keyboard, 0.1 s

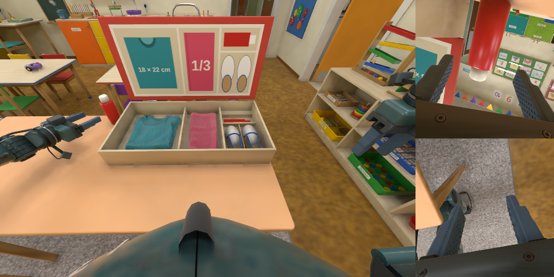R 385 267 230, -1 100 1, 100 1 2, 51. L -461 356 470, 35 17 92, -94 2 35, 74. Base. Head -3 45. Camera 448, 0 71 71, 100 0 0

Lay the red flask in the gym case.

L> d1 w2
